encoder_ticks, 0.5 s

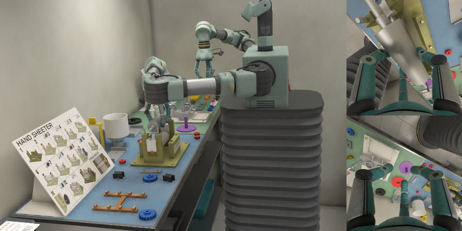R joints 117 73 -91 124 -118 133 99, 345 -359 269, -1 0 -100, 7 100 0, 40, tips 0 -36 147, 21 12 147, -21 13 146. L joints 90 27 -83 105 -129 120 37, 472 93 164, 0 0 -100, 100 0 0, 57, tips 0 37 152, 29 -21 149, -29 -22 149. Torso joints 388. Base. Camera -42 1666 669, 26 -92 -28, -96 -26 -7
3378,2876,1009,3462,703,3565,3176,40,0,-36,147,21,12,147,-21,13,146,3073,2358,1109,3241,581,3409,2472,57,0,37,152,29,-21,149,-29,-22,149,388,0,0,2048

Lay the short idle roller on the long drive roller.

3378,2875,1010,3461,703,3565,3176,40,0,-36,147,21,12,147,-21,12,146,3058,2359,1104,3246,571,3398,2481,42,0,17,147,29,-11,148,-29,-11,148,388,0,0,2048
